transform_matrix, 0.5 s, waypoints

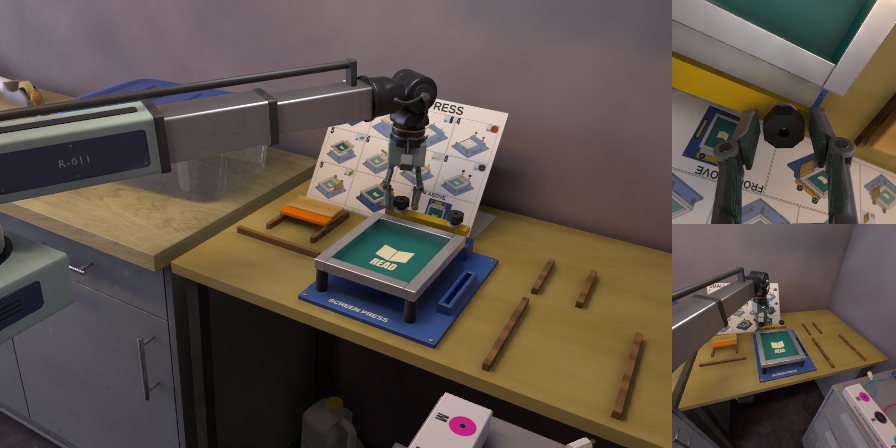R 716 -425 92, 0 1 -100, -45 89 1, 43. Base. Camera -402 -900 644, 78 44 -45, 50 -86 4
matrix: -0.893 -0.450 -0.002 0.716 -0.450 0.893 0.007 -0.425 -0.001 0.007 -1.000 0.092; gripper: 0.043
base: 0.000 0.000 0.000

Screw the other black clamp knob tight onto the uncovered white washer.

matrix: -0.956 -0.292 -0.001 0.716 -0.292 0.956 0.006 -0.425 -0.001 0.006 -1.000 0.092; gripper: 0.000
